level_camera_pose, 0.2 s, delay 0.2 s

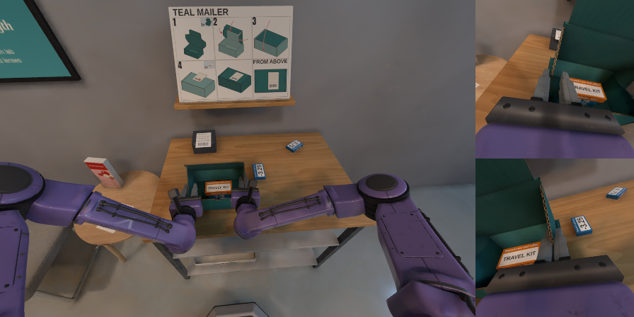R 22 556 430, -4 28 96, 100 3 3, 7. L -173 547 387, -10 29 95, 99 -1 11, 22. Base. Head -5 45. Camera 663, 0 71 70, 100 0 0
R505639357496528596600503503007 L457637347490529595599499511022 B500500500 E500500

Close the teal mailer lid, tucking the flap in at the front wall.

R505639357496528596600503503006 L455629339492566574591536478025 E501500
